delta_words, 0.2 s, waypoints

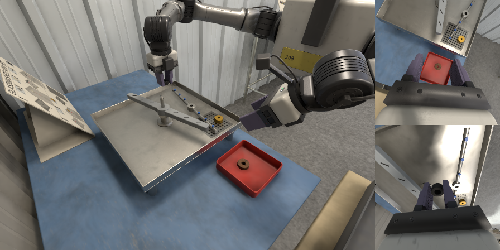R -95 318 637, 0 100 0, 80 0 60, 25. L 150 275 357, -57 71 41, 59 0 81, 60. Camera 506, -2 64 76, 100 3 0

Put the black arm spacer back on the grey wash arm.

R left 1 up 30 near 42 close 14 L near 1
